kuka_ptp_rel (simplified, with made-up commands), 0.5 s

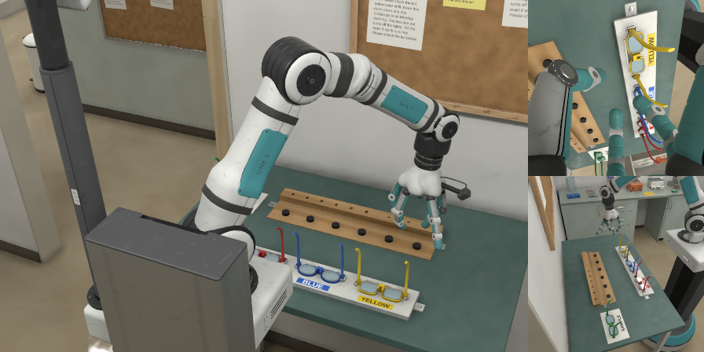R joints 35 25 102 1 63 -150, 463 -275 192, -14 11 -98, -40 90 16, 43, tips 0 -30 147, 112 -36 129, 17 24 146, -17 24 146, -109 -35 133. Torso joints 731. Base. Camera -775 -559 1146, 74 40 -55, 44 -89 -5

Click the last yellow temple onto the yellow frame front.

PTP_REL {A1 -0.02, A2 -0.18, A3 -0.12, A4 0.00, A5 0.31, A6 0.02}
GRIP(59.5)
SET_thumb({thumb_x 0.0, thumb_y -3.4, thumb_z 0.0})
SET_middle({middle_x 1.4, middle_y 2.0, middle_z 0.0})
SET_ring({ring_x -1.4, ring_y 2.0, ring_z 0.0})
